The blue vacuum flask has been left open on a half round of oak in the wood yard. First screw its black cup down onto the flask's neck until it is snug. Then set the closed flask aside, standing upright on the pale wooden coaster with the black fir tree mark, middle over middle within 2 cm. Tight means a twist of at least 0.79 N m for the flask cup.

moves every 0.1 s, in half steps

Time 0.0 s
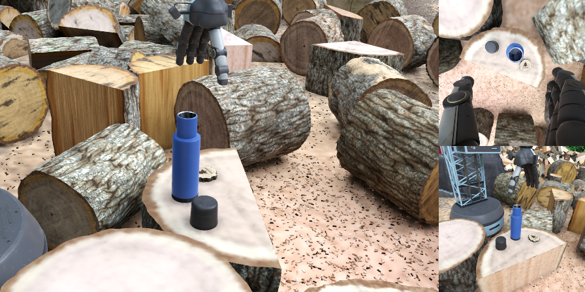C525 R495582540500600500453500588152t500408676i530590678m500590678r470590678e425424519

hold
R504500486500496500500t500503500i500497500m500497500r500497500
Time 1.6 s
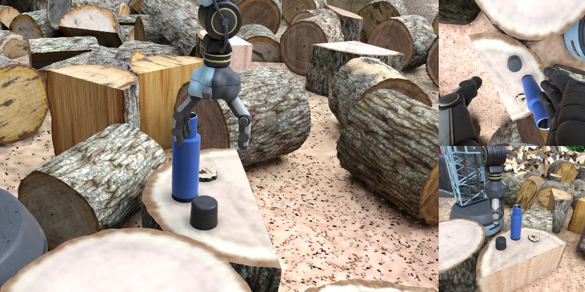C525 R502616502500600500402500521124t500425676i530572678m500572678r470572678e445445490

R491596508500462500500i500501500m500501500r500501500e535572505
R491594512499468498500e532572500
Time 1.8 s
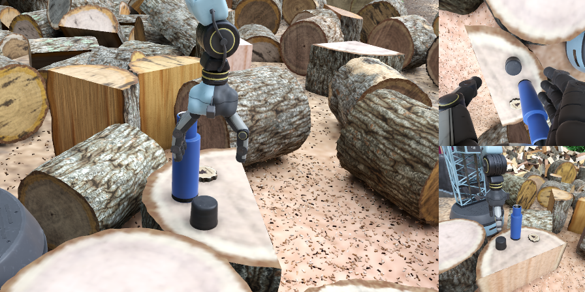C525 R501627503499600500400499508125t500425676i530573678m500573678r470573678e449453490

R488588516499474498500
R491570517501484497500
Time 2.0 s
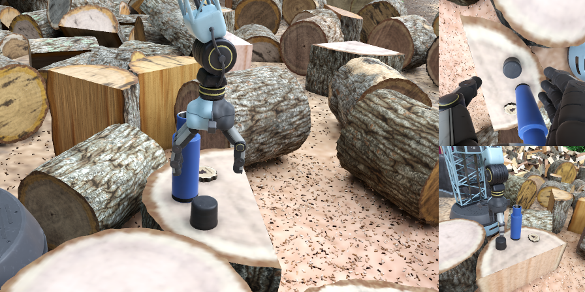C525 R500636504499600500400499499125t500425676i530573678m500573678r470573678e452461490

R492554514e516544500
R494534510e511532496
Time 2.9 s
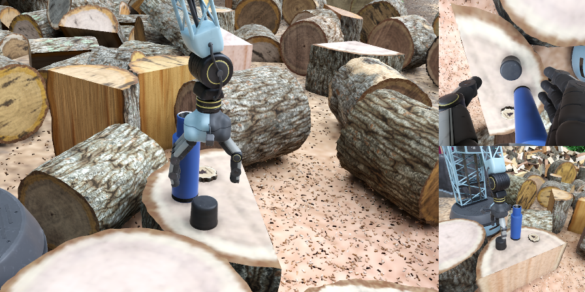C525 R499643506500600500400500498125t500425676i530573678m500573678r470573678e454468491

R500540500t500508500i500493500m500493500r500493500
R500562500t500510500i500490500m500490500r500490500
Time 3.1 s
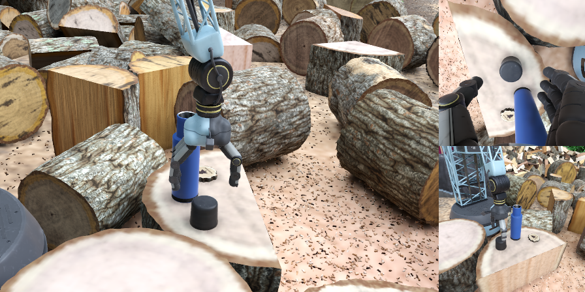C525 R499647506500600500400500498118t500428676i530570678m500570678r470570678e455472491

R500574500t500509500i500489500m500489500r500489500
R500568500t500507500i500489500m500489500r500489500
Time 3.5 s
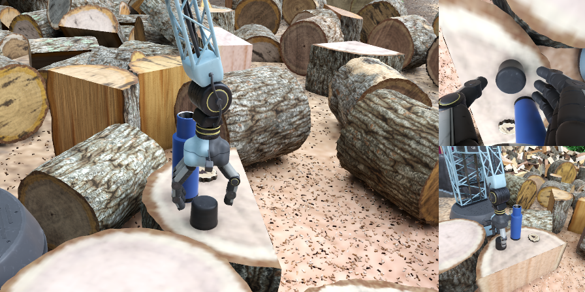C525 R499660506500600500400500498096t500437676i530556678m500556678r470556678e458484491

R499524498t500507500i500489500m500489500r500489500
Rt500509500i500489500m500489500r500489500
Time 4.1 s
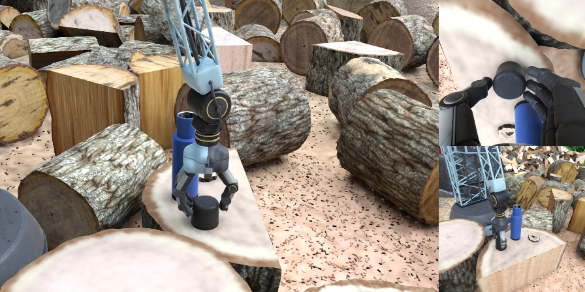C525 R499664506500600500400500498069t500448676i530535678m500540679r470535678e459487490

Ri500489500r500489500
Ri500489500r500489500
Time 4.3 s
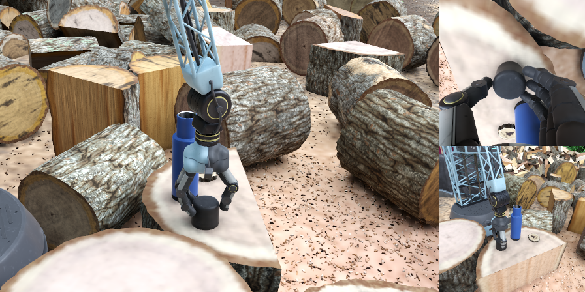C525 R499664506500600500400500498071t500447676i530529678m500541679r470529678e459487490

Rt500512499i500498499m500493499r500498499
Rt500525496i500495497m500487497r500495497
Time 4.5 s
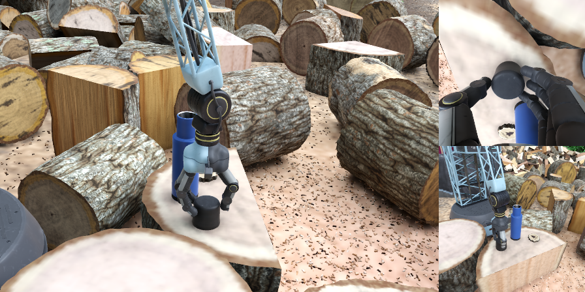C525 R499663506500600500400500498071t500446676i530526679m500540678r470527679e459487490

Rt500534493i500491496m500483497r500491496
Rt500530494i500488496r500488496
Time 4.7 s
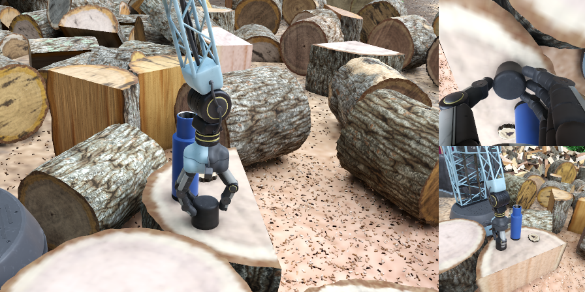C525 R499664506500600500400500498066t500450676i530528678m500540678r470529678e459487490

Rt500530494i500485496m500481496r500485496
R500496500
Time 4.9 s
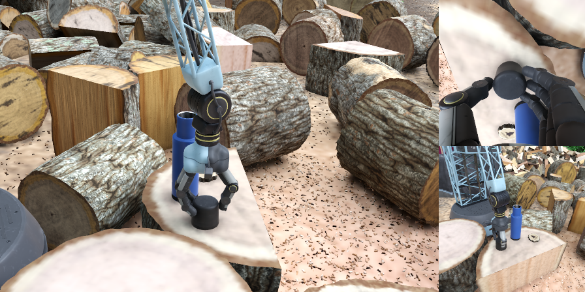C525 R499664506500600500400500498066t500450675i530528678m500540678r470529678e459487490

R500484500
R500468500
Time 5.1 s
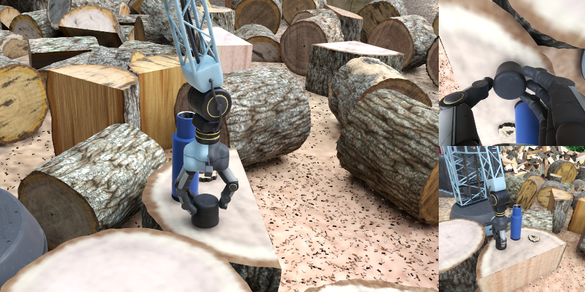C525 R499661506500600500400500498066t500450675i530528678m500540678r470528678e459486490

R498446501e491450505
R497426502500498500500
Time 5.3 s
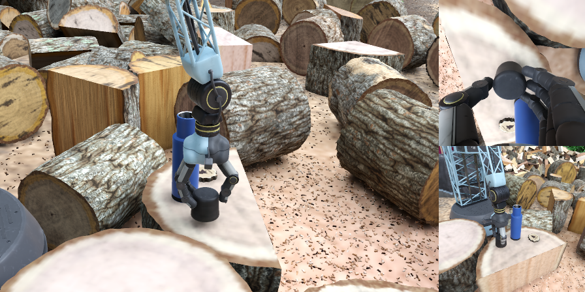C525 R499655506500600500400500498066t500450675i530528678m500540678r470528678e458481491

R499408505500494500500e480418502
R499400505501490502500e477416497
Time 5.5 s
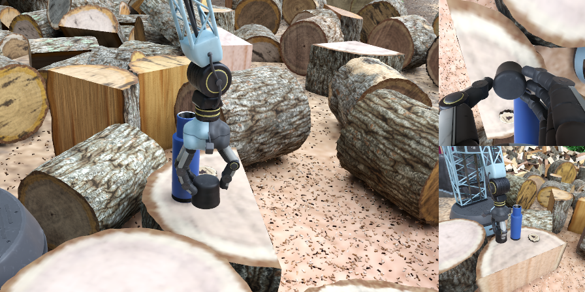C525 R499645507501600500400501495066t500450675i530528678m500540678r470528678e456473491

R496398509499488503500e472412500
R494398510498488501500e469412499
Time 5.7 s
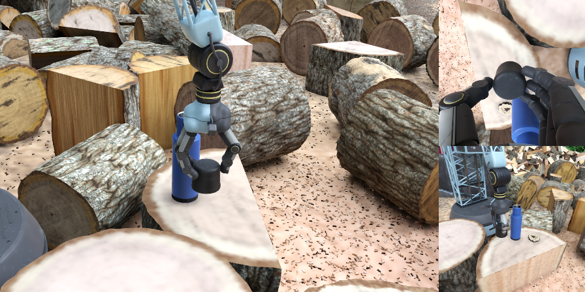C525 R498634508500600500400500490066t500450675i530528678m500540678r470528678e453463491

R493398516500488500500e466416497
R494398517501486502500e462418499
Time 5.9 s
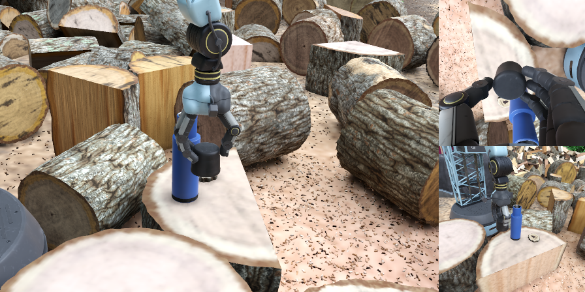C525 R498624510501600500401501486066t500450675i530528678m500540678r470528678e449454491

R490400519501486502500
R487402526500486500500
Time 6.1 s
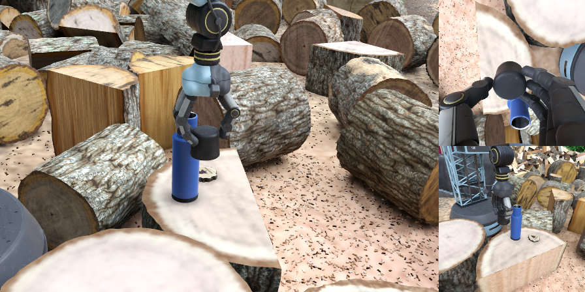C525 R496613512501600500402501481066t500450675i530528678m500540678r470528678e445445491

R484406532498486501500
R483410542499488503500
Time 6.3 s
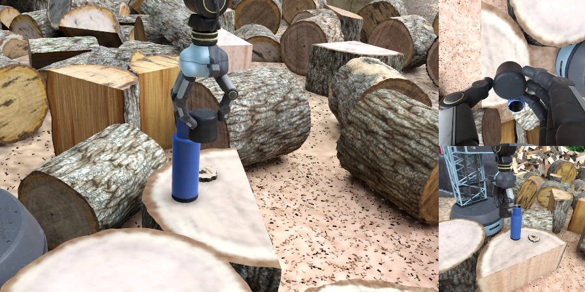C525 R494603516500600500403500476066t500450675i530528678m500540678r470528678e440437491

R475422556501488502500e463446500
R468436565501488502500e471458498
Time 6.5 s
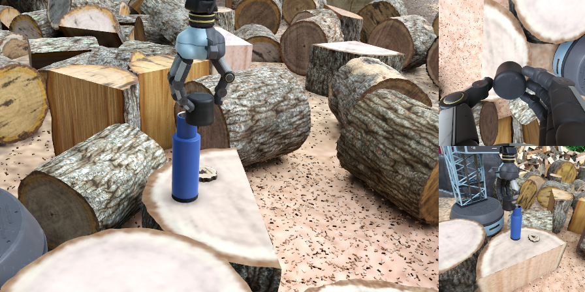C525 R491595522500600500404500471066t500450675i530528678m500540678r470528678e436431492

R465466568500490500500e486482499
R469494566500492500500e499500510
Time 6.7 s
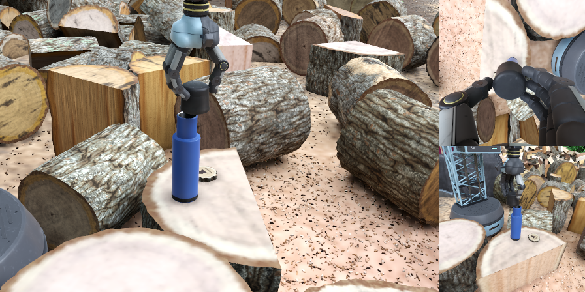C525 R488592529501600500405500468066t500450675i530528678m500540678r470528678e434428492

R474514554e508512514
R482518540501498502500e511514515
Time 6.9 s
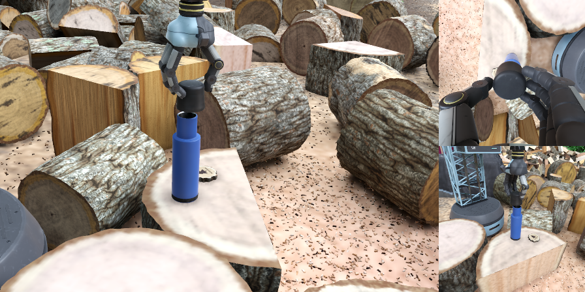C525 R485594534500600500406500467066t500450675i530528678m500540678r470528678e434429494

R490514522e509512511
R495508512e504506507
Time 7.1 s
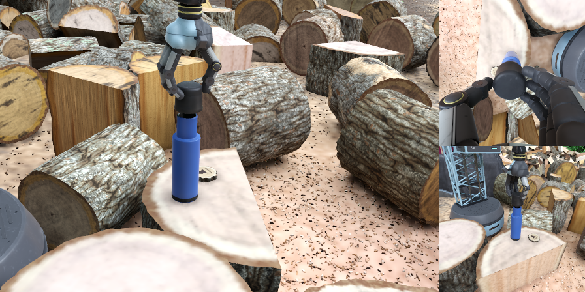C525 R485596536500600500406500467066t500450675i530528678m500540678r470528678e435430495

Re501502502
hold
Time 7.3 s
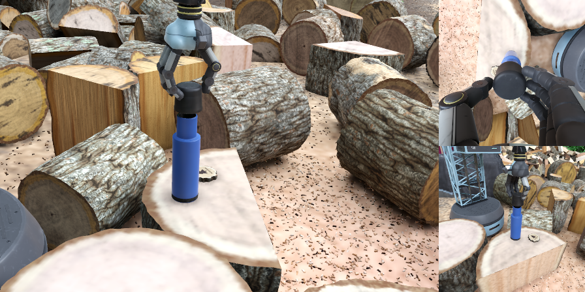C525 R484596537500600500406500467066t500450675i530528678m500540678r470528678e435431496

hold
hold
R499508498
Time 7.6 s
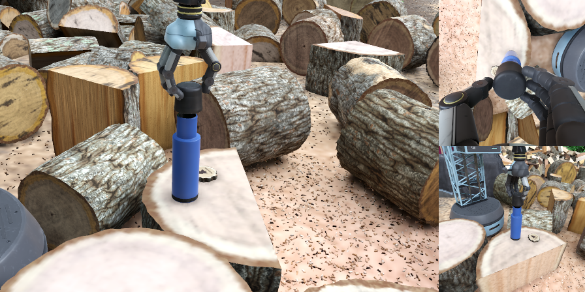C525 R484596537500600500406500467066t500450675i530528678m500540678r470528678e435431495

R496516498
R497528499
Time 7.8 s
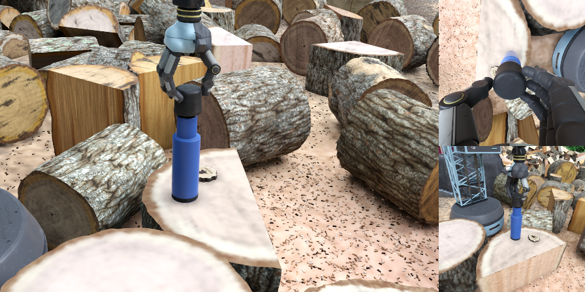C525 R484598536500600500406500467066t500450675i530528678m500540678r470528678e436432496

R499536498
R502544499
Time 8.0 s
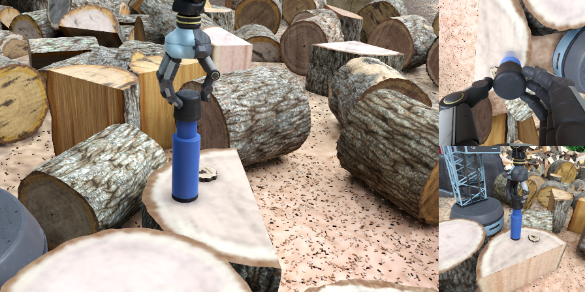C525 R484602536500600500406500467066t500450675i530528678m500540678r470528678e438434497

R500544500
R498542501
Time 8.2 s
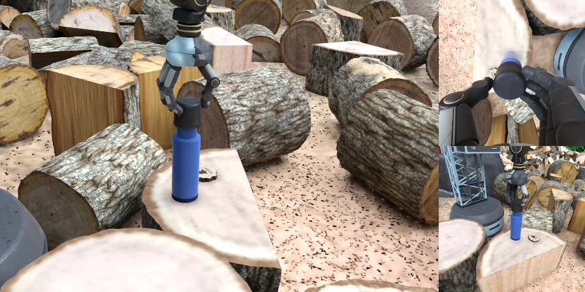C525 R484607536499600500406500467066t500450675i530528678m500540678r470528678e440438498

R500536500
R500528500
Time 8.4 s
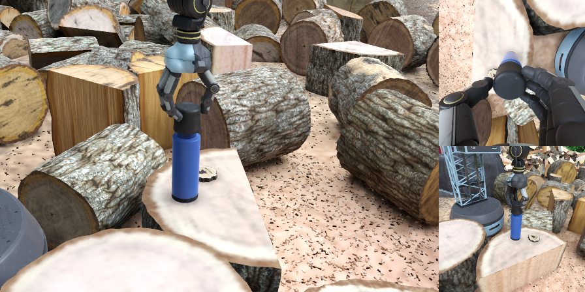C525 R484611536499600500406500467066t500450675i530528678m500540678r470528678e442441499

R500518500
R497516499
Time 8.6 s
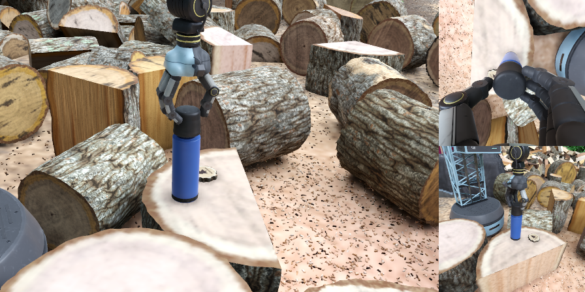C525 R484613536500600500406500467066t500450675i530528678m500540678r470528678e442442500

R497514499
R499510498
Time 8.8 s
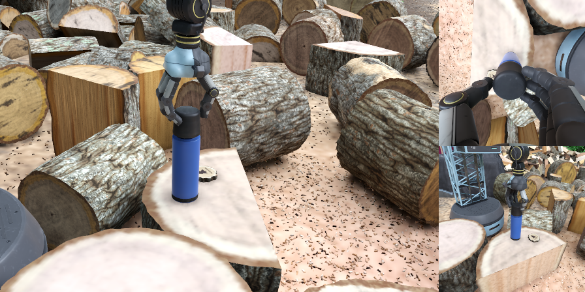C525 R484613536500600500406500467066t500450675i530528678m500539678r470528678e443443500

hold
hold
R496518498500518500500
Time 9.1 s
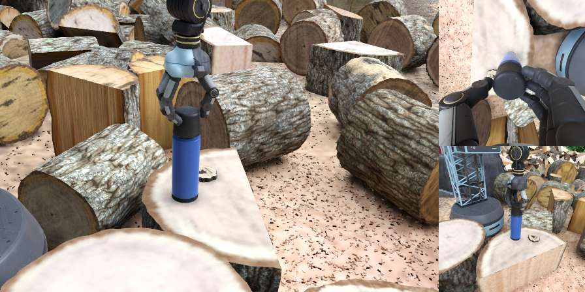C525 R484613536500600500406500467066t500450675i530528678m500539678r470528678e443443500

R495524499500540500500
R495524499498564501500
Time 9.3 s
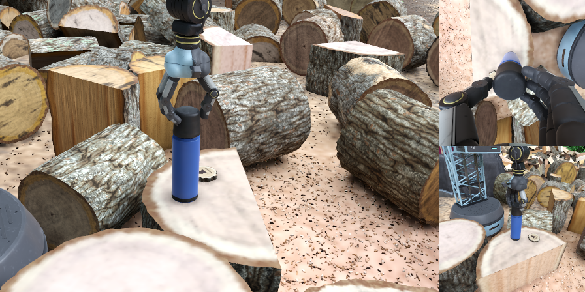C525 R484613536500600500402500480066t500450675i530527677m500539678r470528678e442443502

R496524500498582501500
R496524500498598501500
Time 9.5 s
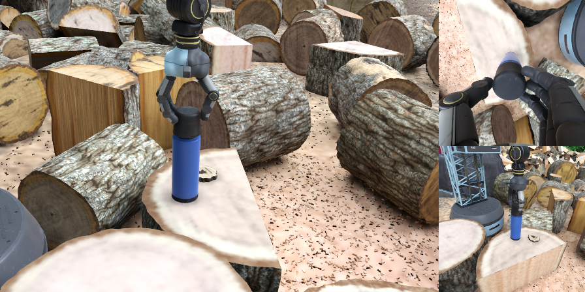C525 R484613537500600500400500508066t500450675i530527677m500539677r470528677e441442506

R496524500498610501500
R497524499498614501500e490512563
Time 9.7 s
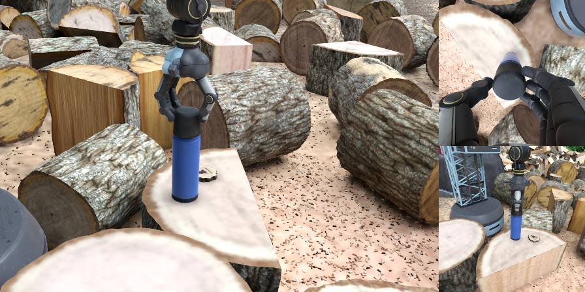C525 R484614537500600500411500545066t500450675i530527677m500539677r470528677e440441512

R499524498498616501500e490514563
R499524498498616501500e491516561
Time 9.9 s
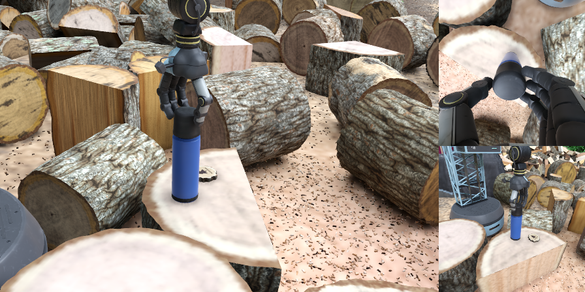C525 R484614538500600500437500577066t500450675i530527677m500539677r470528677e438441518

R498524497498614501500e492518558
R498524497498614501500e491520556
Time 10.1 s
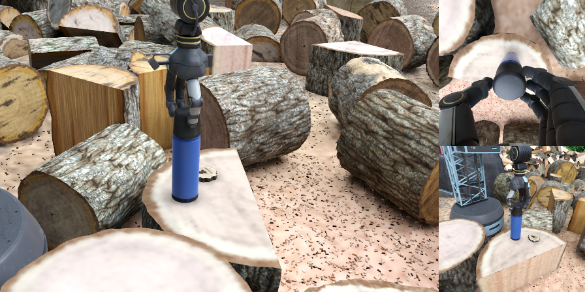C525 R484614538500600500473500596066t500450675i530527677m500539677r470528677e436441523

R500524496498616501500e489522557
R500524496498616501500e488524560
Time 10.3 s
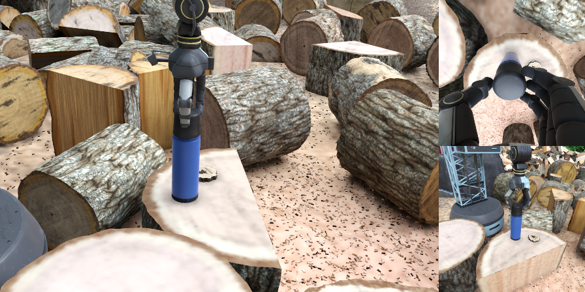C525 R485614538500600501514499599066t500450675i530527677m500539677r470528677e434441528

R497524495498614501500
R497524495498614501500
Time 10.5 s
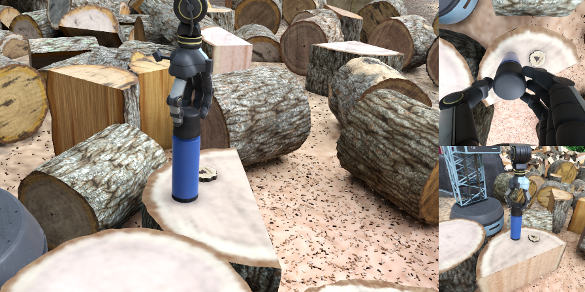C525 R485614538500600501553499585066t500450675i530527677m500539677r470528677e432442534

R498524492498614501500
R496524493498616501500
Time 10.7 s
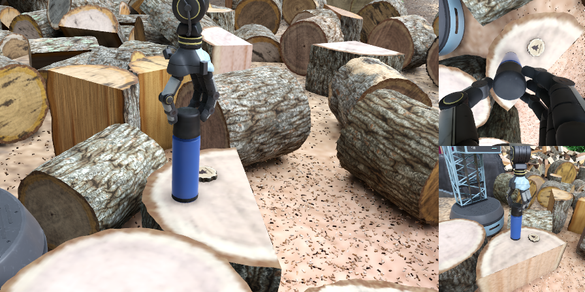C525 R486614538500600501582499557066t500450675i530527677m500539677r470528677e430443539

R496524493498616501500
R496524493498612501500e482538566
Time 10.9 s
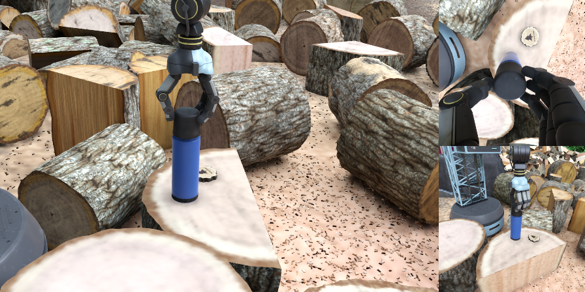C525 R486614537501600501598499518066t500450675i530527677m500539677r470528677e428445544

R495524491498610501500
R493524492498608501500
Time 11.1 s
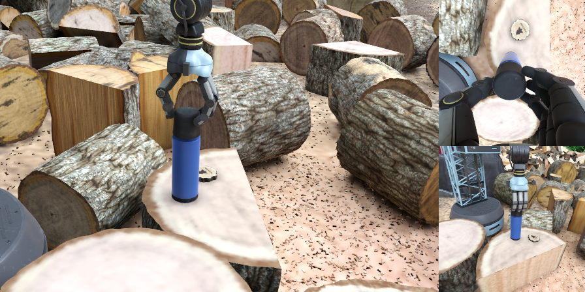C525 R486614537501600500598500479066t500450675i530527677m500539677r470528677e425447551

R493524492498606501500
R492526493498602501500
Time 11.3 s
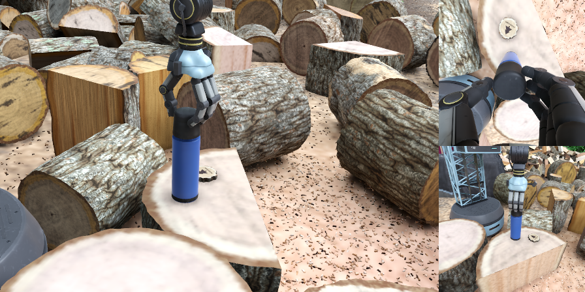C525 R486614536500600500583500444066t500450675i530527677m500539677r470528677e423450556

R492526493498600501500
R490528494498600501500e486546547
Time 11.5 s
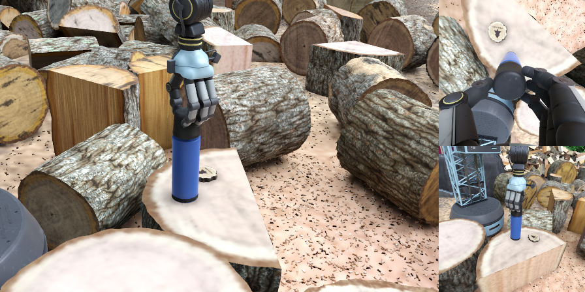C525 R486614536500600500558500418066t500450675i530527677m500539677r470528677e421452560

R491530496498598501500e484548548
R488532495498596501500e486550545
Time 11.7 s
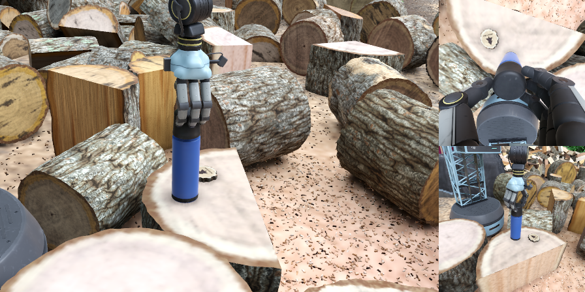C525 R485614536500600500526500403066t500450675i530527677m500539677r470527677e419455564

R488532495498594501500e482556549
R489534497497592502500e483558547
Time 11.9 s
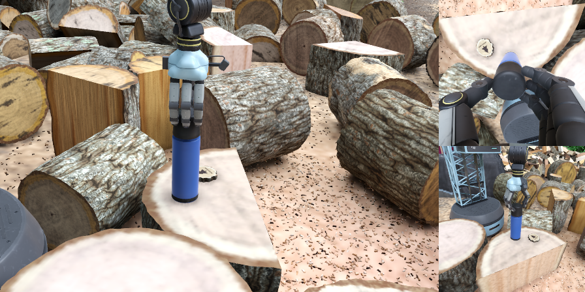C525 R485614536500600501492501400066t500449675i530527677m500538677r470527677e416458569

R489536497497592502500e486554540
R489536497498590504500e491550533
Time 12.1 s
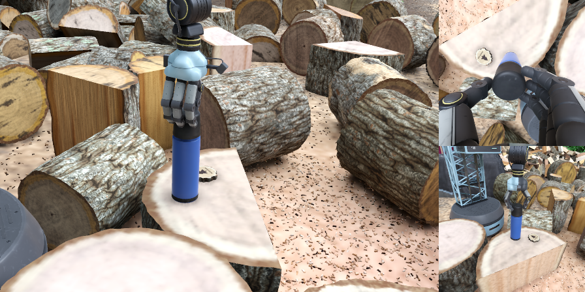C525 R485615536500600500460501408066t500449675i530526677m500538677r470527677e414461572

R489538497498588504500e494550529
R490542499497588502500e494550526
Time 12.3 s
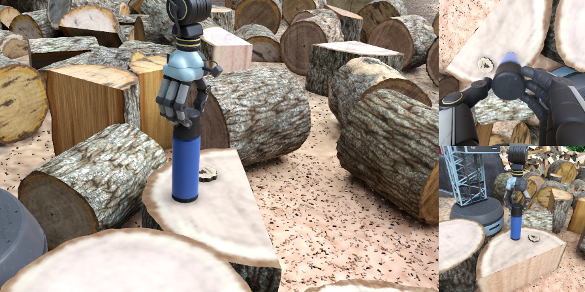C525 R484615536500600501433501426066t500449675i530526677m500538677r470527677e413464575

R487546498497586502500e494552526
R489548497498576504500e499552522
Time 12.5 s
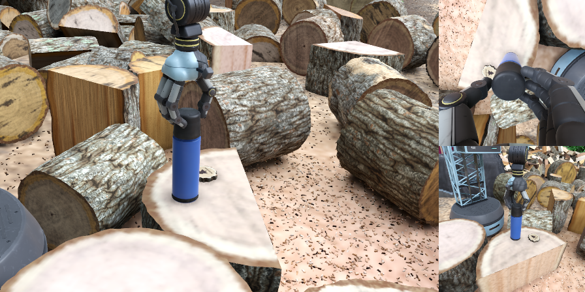C525 R484615536501600501414501449066t500448675i530526676m500538676r470526677e411466577

R488550500499566505500e503550517
R487550501499554505500e504548514
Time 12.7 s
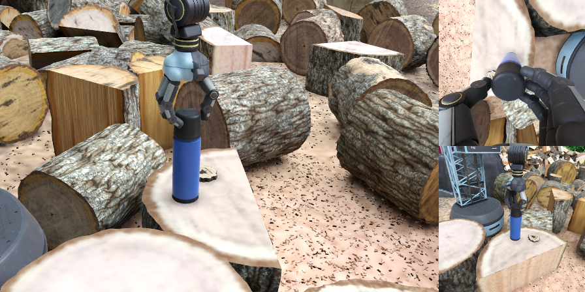C525 R484615536501600500405501470066t500448675i530525676m500537676r470526677e410467579

R487552501499544505500
R488552503499534505500
